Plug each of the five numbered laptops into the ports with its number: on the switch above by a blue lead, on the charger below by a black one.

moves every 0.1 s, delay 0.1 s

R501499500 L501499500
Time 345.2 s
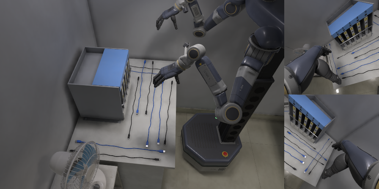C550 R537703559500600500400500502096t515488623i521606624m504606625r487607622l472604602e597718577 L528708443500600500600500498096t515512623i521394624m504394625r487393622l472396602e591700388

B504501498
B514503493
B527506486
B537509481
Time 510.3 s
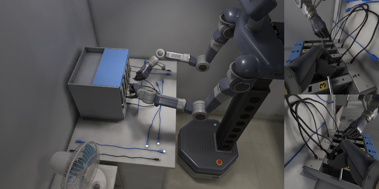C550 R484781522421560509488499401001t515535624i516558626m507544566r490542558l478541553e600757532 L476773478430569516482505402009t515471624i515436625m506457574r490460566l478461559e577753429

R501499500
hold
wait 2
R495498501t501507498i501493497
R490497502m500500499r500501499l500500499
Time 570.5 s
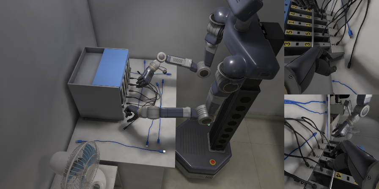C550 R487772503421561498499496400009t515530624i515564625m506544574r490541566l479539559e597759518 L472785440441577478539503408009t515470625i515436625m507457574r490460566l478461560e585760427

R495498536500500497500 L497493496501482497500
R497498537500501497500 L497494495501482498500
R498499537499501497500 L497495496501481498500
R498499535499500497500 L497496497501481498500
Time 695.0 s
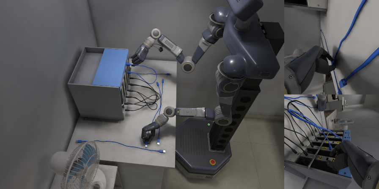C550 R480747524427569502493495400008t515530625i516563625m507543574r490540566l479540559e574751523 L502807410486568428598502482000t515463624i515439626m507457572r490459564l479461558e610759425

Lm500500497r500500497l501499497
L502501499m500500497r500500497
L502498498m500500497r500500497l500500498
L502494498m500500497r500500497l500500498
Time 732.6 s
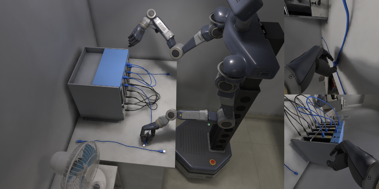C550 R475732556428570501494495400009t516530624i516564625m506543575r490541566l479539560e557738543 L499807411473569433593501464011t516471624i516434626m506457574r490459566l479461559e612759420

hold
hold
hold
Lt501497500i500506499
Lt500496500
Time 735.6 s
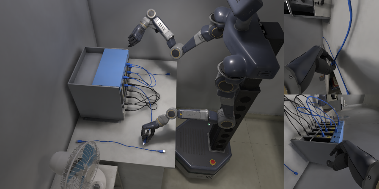C550 R475732556428570501494495400009t516530624i516564625m506543575r490541566l479539560e557738543 L499802411474569432594501465001t514465624i516442626m506455564r490458558l478459552e612759419

L512472516507492491500
L516468520509490489500i501508498m500500501l500500501
L519468521510489489500t502491497i502510497m501500500l500499500
L520470521510489489500t502489497i502512496m500500499r500499499
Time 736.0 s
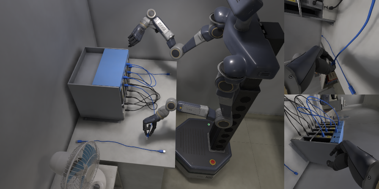C550 R475732556428570501494495400009t516530624i516564625m506543575r490541566l479539560e557738543 L506790419492579439597492477001t514464624i516442626m506455565r490458558l478459552e607760422

L522473523511489490500t502488496i502513495l500499499
L523476524511489490500t502487496i502514495r500499498
L523479524511489490500t502485495i502515495m500500499
L523483525512488490500
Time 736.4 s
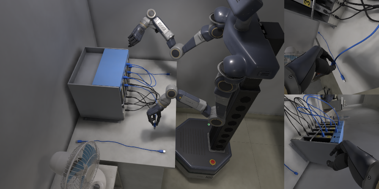C550 R475732556428570501494495400009t516530624i516564625m506543575r490541566l479539560e557738543 L515780428511587451598481489000t515464624i516443626m506455564r490457557l478458551e600760425

L524487526513488490500
L523490527513489491500i503515494
L522494527512489492500
L521498527512488492500
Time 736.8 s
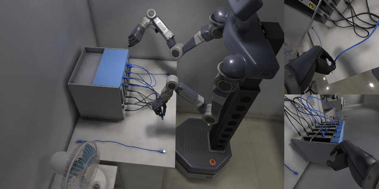C550 R475732556428570501494495400009t516530624i516564625m506543575r490541566l479539560e557738543 L527774442532591475594467502000t515464624i516443626m506455563r490457556l478458551e593760429

L519502526512488491500
L517506526512488491500e501500509
L514511524510487492500t502490497i501510497e505500511
L511514521509486492500t502491497i501508497e504500507
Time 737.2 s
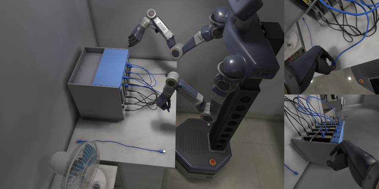C550 R475732556428570501494495400009t516530624i516564625m506543575r490541566l479539560e557739543 L535775455547589498588454512000t515464624i517443626m506455563r490457556l478458551e594760432

L505516517507485491500t502493498i500506498e500499504
L501519512505485491500m500500501r500501501e497499504
L497521507503485490500t501493498i500508498l501501501
L494522502500486489500m500500502
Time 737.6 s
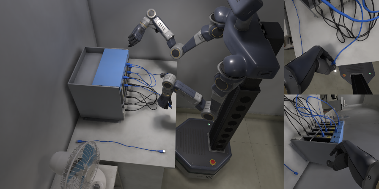C550 R475732556428570501494495400009t516530624i516564625m506543575r490541566l479539560e557738543 L537782462555582516578442524001t515464624i516442626m507455563r490457556l478458551e593760433

L491520498498487489500t501492498
L489518495496489488500i502509497
L491513494496492490500t501491497i502510496m500500499e487493528
L496508496497495493500t501492498i502508497m500500499e494491534
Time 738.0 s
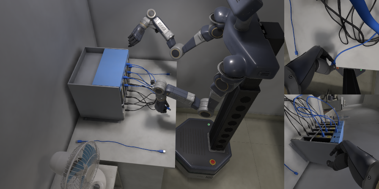C550 R475732556428570501494495400009t516530624i516564625m506543575r490541566l479539560e557738543 L534791463565571526560430540001t515464624i516442626m507455565r490458557l479459552e588759439

L500507498497497493500t501490497i501509497e495491529
L499506497497497493500t501489496i501511496m500500499r499499499l500499499e491491521
L499507496497497491500t501491497i501510497e487487526
L502509497496497486500t501493498i501508498e482482533
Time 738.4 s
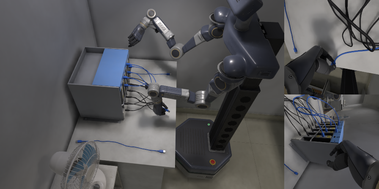C550 R475732556428570501494495400009t516530624i516564625m506543575r490541566l479539560e557738543 L532794462572564528548426547000t515464624i516442626m507455564r490458557l478459552e585755451

L506508501496499484500m500500501r500500501l500500501e481480532
L509505504497501486500t501491498i502510497e484481526
L511502505498501489500t501489497i502511496m500500499r500500499l501500500e489485519
L510501504499502492500t501491497i502510496l500500499e494489513
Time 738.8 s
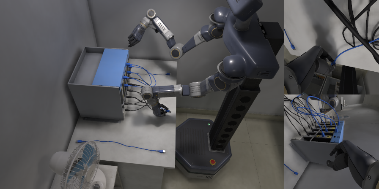C550 R475732556428570501494495400009t516530624i516564625m506543575r490541566l479539560e557739543 L535797462585546526528419551001t515464624i516442626m507455564r490457557l478458552e577746466

L507500503499502496500t501493498i501507498m500500499r500500499e496493508
Lm500500501r500500501l500501501
L501500499500500500500m500500502
Li501508497r500501501
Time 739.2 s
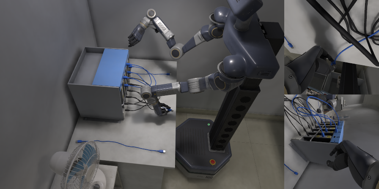C550 R475732556428570501494495400009t516530624i516564625m506543575r490541566l479539560e557738543 L538797463588541524524418552001t515464624i516442626m507455563r490457556l478458551e576744469

L501499499
hold
hold
hold
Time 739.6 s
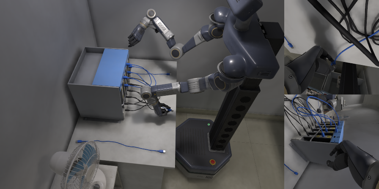C550 R475732556428570501494495400009t516530624i516564625m506543575r490541566l479539560e557738543 L538797463588541524524418552001t515465624i516442626m507455565r490458557l478459552e576744468

hold
hold
L500500499
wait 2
L501501499
L502506499e497497503
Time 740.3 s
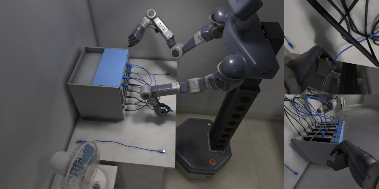C550 R475732556428570501494495400009t516530624i516564625m506543575r490541566l479539560e557738543 L538797463588541524524418552001t515465624i516442626m507455565r490458557l478459552e576744468

L502512499e496495505
L501512500e496496503
L501508499t501494498i501505498
L501502499t500498500i500502500
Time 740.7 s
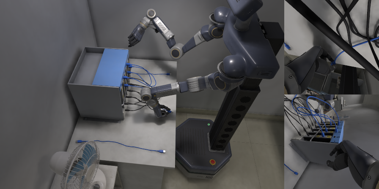C550 R475732556428570501494495400009t516530624i516564625m506543575r490541566l479539560e557738543 L538802463588541524524418552001t515465624i516442626m507455565r490458557l478459552e575743470

L501497499t500501500i500499500
L501496499t500503500i500498500
L501496500t500504500i500497500
L501492500t500504500i499496500e498495506
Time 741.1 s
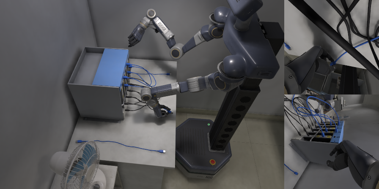C550 R475732556428570501494495400009t516530624i516564625m506543575r490541566l479539560e557738543 L538801463588541524524418552004t515467625i516440626m507455565r490458557l478459552e575743470

L501486499t500506500i499494500m500502503r500501504l501501502e497490511
L501477499m500501505l501502503e497486516
L501471500499500501500m500499504l501501505e497482519
L501477500495502504500m500499504r500500502e505485518
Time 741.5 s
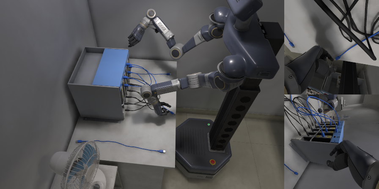C550 R475732556428570501494495400009t516530624i516564625m506543575r490541566l479539560e557739543 L538793463588542524525418552012t515472625i515434626m507457569r490459561l478461555e575739474

R501499499 L501488501491504508500m499499503r500500502l500500503e514490515
L502493501489505510500r500500502e520493513
L502494501488505511500i500501499m500500502r500500502l500500502e522493511
L502494501488505511500r500500502e522493510
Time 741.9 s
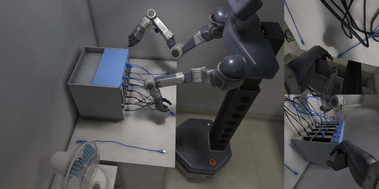C550 R475732556428570501494495400009t516530624i516564625m506543575r490541566l479539560e557739543 L538788463582555513538430561014t515473624i515433626m506455572r490459563l478461558e581734481

L502494501488504511500r500500502e522493509
L502494502489504511500m500501501e523495507
L503495502489505511500r500501501e523500502
L503495501488505511500m500500501e523505497
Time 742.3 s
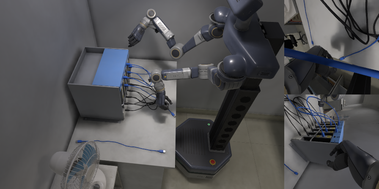C550 R475732556428570501494495400009t516530624i516564625m506543575r490541566l479539560e557738543 L538786464572570496552450569013t515473624i515434625m507456573r490459566l478461560e592731485

L502494501488505511500
L502494501489505510500
L503495501489504510500
L503496501488504511500
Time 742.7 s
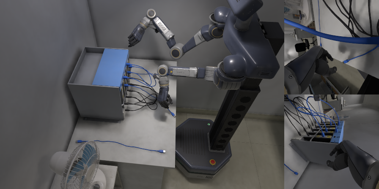C550 R475732556428570501494495400009t516530624i516564625m506543575r490541566l479539560e557738543 L538784464558578478564472571013t515473624i515434625m507456574r490460566l478461560e602734483

L503496501488505511500
L503495502489505510500
L503496501490504510500
L502498500494502506500
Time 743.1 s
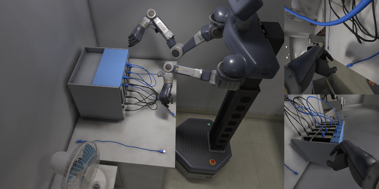C550 R475732556428570501494495400009t516530624i516564625m506543575r490541566l479539560e557738543 L539782464543581460572496569013t515473624i515434625m507456574r490460566l478461560e610739477

L501499499498501502500
hold
hold
hold
L507518499496505496500t501497499i500501500
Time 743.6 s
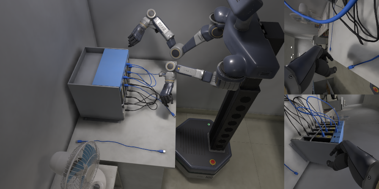C550 R475732556428570501494495400009t516530624i516564625m506543575r490541566l479539560e557738543 L539782464539581456573502568013t515473624i515434625m507456574r490460566l478461560e612740475

L513537499492511493500t501492498i501506499m500500499r500500499l501500499e506510487
L515543499491514493500t500497500i500501500m499500500r500499500l501500500e506511484
L514540499492513494500t500494499i500505499m500500499r500499499l500500499e503511485
L510534498495508496500t500504501i499497501m500500501r500500501l500500501e498508491
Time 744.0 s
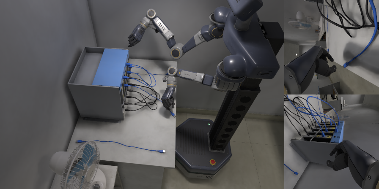C550 R475732556428570501494495400009t516530624i516564625m506543575r490541566l479539560e557738543 L543795464538573443582502557006t515468623i516437625m506456573r490460565l479461559e613744470

L505526499498504498500t500504501
L502517500
L501511500
L501505499
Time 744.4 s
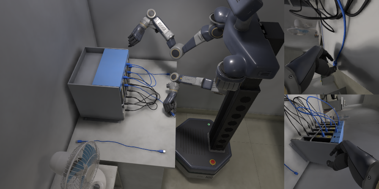C550 R475732556428570501494495400009t516530624i516564625m506543575r490541566l479539560e557738543 L545807463536568436587501550011t515471624i515435626m506456574r490460566l479461560e612746467

L501502498
Lt502495500i501505500
L501502498500500500500t502494500
Li501506500
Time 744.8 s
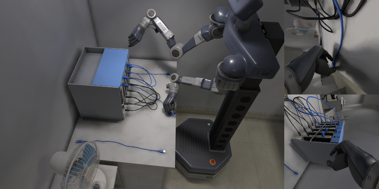C550 R475732556428570501494495400009t516530624i516564625m506543575r490541566l479539560e557738543 L545808463536568436587502550011t513471625i515435626m506456574r490460566l479461560e612746467

Lt501494500i501507500
Lt501494500i501508500
Lt501494500i501509499
Lt501498499
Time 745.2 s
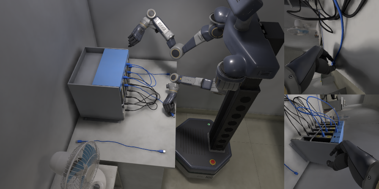C550 R475732556428570501494495400009t516530624i516564625m506543575r490541566l479539560e557739543 L545807463535568436587502550003t514465625i515438627m506456574r490460566l479461560e612746467

Lt502493497i502512496m500500499r500500499l500500499
Lt502488496i503517494m500500497r500500497l500500497
Lt502485495i503520493l501500497
Lm500500497r500500497
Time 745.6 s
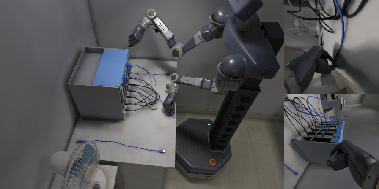C550 R475732556428570501494495400009t516530624i516564625m506543575r490541566l479539560e557739543 L545807463535568436587503550001t514464624i515439627m506456573r490460565l478461559e612746467

L503502499m500500497r500500497l501499497
L503501499m500500497r500500497
L502498499m500500497r500500497l500500498
L502494499m500500497r500500497l500500498
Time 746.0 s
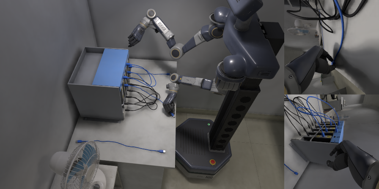C550 R475732556428570501494495400009t516530624i516564625m506543575r490541566l479539560e557739543 L545807463535568436587503550000t514463624i515440627m507456569r490460561l479460555e612746467

L501487499t502488496i503516494m500500497l500500498
L501484499t501492497i502512496m500500497r500499497l500499498
L501489499t501493498i502510497m500500497
Lt501491498i501508498r500498499l500499499
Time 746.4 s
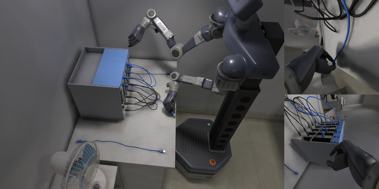C550 R475732556428570501494495400009t516530624i516564625m506543575r490541566l479539560e557738543 L545803463536568436587502550002t514465625i516441626m507456566r490460558l479460553e613746467

hold
Lm500500501
hold
L500499498
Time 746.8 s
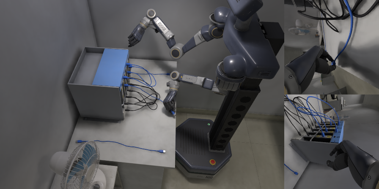C550 R475732556428570501494495400009t516530624i516564625m506543575r490541566l479539560e557738543 L545802463536568436587502550002t514465625i515440627m507456564r490458557l478459552e614746467

L496493490502503501500
L491487481503507502500
L489485481503507503500e494525454
L492486484503507502500e480530443
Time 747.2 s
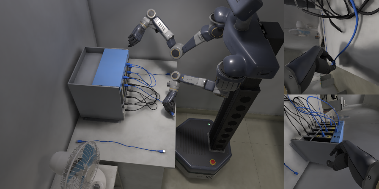C550 R475732556428570501494495400009t516530624i516564625m506543575r490541566l479539560e557738543 L543799459531570436589502546002t514465625i515440627m507456565r490458557l478459552e616748462

R501499499 L494488486503507500500t501491497i502511497l500500501e481520453
L493488488503507500500t501492497i502510497e484512464
L492487488503506501500e485509468
L486480485505509502500e482508463
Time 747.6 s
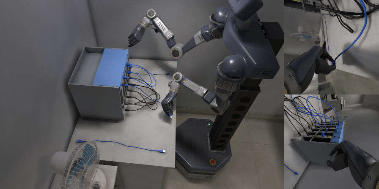C550 R475732556428570501494495400009t516530624i516564625m506543575r490541566l479539560e557738543 L539794453523574436593502536002t514465625i516441627m507456565r490458557l478459553e608758441

R501499500500501500500 L479471481506514502500i501509497e480505458
L475467481507516501500t502490497
R501499499 L474467484507517501500t502488497i501511497m500500499l501500499
L474467488507517501500t502487496i502512496r499499499
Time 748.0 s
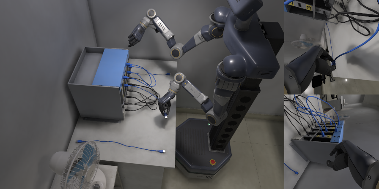C550 R475732556428570502493495400009t516530624i516564625m506543575r490541566l479539560e557738543 L529782446510580440598501517002t514465624i516441626m507456565r490458557l478459553e601760425

R501499501 L474469490506517501500t502486496i502514495m500500498
R501499502 L475472490505517500500t502485495i503516494
L476475489504518500500t502483495i503517494l500499499e501501514
R501499500 L478479487504518500500t502484495r500500499e499500511
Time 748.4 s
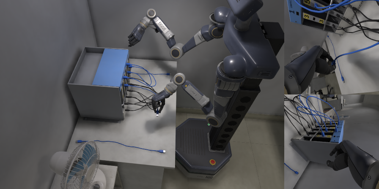C550 R475732557428570502493495400009t516530624i516564625m506543575r490541566l479539560e557738543 L517769442495585448600501491001t515465624i516441626m507455563r490457557l479459552e601760425

R501499500500501500500 L481482484503519500500m500499499e498500512
R501499501 L485487482501519500500
L489491479500518500500
L494492478499518501500
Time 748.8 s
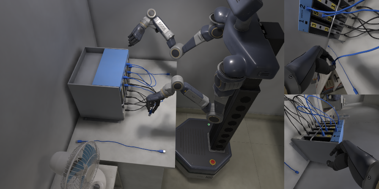C550 R475732557428570502492495400009t516530624i516564625m506543575r490541566l479539560e557738543 L507761436481587455593501463002t514464625i517441626m507455563r490457556l478458551e600760430

R501499501 L497493479499519501500
L500493482499519502500
R501499501500501501500 L503493486498518502500
L506491491498518502500
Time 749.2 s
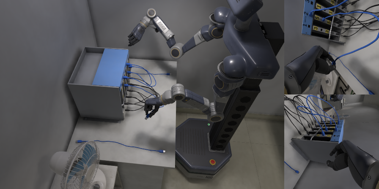C550 R475732558428570502492495400009t516530624i516564625m506543575r490541566l479539560e557738543 L504758427468586461579502439002t514464625i517441626m507455562r490457556l478458551e599760431

L507488498498519502500t503488496i500513495
R501499501 L507484506498519502500t503492498i500509497
L507480514499518502500m500501501r500500501l500501501
R501499501 L507477524499518501500i501508498m500501502e471491531
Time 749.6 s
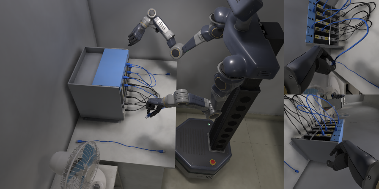C550 R475731558428569503491495401009t516530624i516564625m506543575r490541566l479539560e557738543 L507751427454584471556502417002t516465625i516441626m507455562r490457556l478458551e592759440

R502499501 L506474533499518501500t501490497i501509498e470489530
R502499501 L505473539499517502500t501488496i502511497e473488527
R501499501500501500500 L503473542499515502500t500491497i501509497l501500500e477487525
L500475545500513501500e480486524
